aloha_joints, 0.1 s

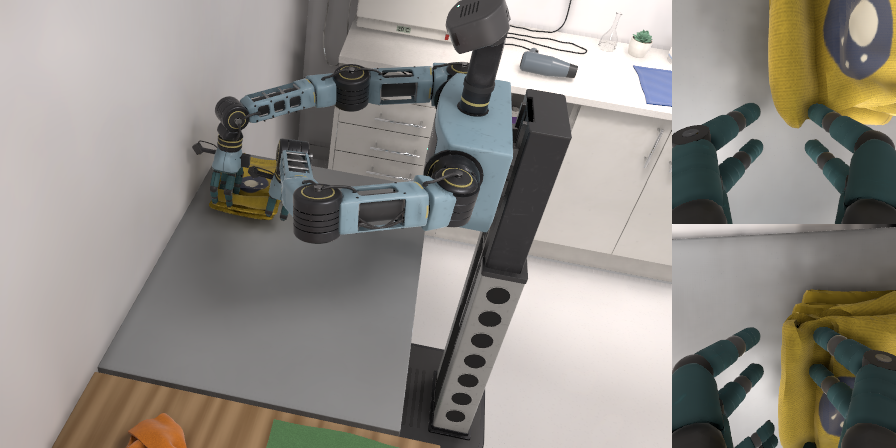R joints 85 -7 -95 31 -82 77 -53, 602 25 71, 3 16 -99, 0 -99 -16, 44, tips 19 -27 131, 19 33 131, -19 31 131, -19 -27 131. L joints 92 33 -105 107 -99 57 -11, 464 23 68, 17 -30 -94, 1 -95 30, 39, tips 18 28 131, 19 -28 131, -19 -27 131, -19 28 131. Torso joints 710. Base. Camera 184 1342 1152, 8 -76 -64, -98 -18 10
[1.605, 0.582, -1.830, 1.875, -1.723, 0.994, -0.199, 0.35, 0.018, 0.028, 0.131, 0.019, -0.028, 0.131, -0.019, -0.027, 0.131, -0.019, 0.028, 0.131, 1.487, -0.127, -1.659, 0.534, -1.437, 1.339, -0.927, 0.39, 0.019, -0.027, 0.131, 0.019, 0.033, 0.131, -0.019, 0.031, 0.131, -0.019, -0.027, 0.131, 0.710, 0.000, 0.000, 0.000]

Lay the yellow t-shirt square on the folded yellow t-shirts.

[1.616, 0.581, -1.833, 1.879, -1.724, 1.013, -0.197, 0.36, 0.018, 0.028, 0.131, 0.019, -0.028, 0.131, -0.019, -0.028, 0.131, -0.019, 0.028, 0.131, 1.487, -0.138, -1.654, 0.523, -1.434, 1.334, -0.928, 0.39, 0.019, -0.028, 0.131, 0.019, 0.031, 0.131, -0.019, 0.028, 0.132, -0.019, -0.028, 0.131, 0.710, 0.000, 0.000, 0.000]
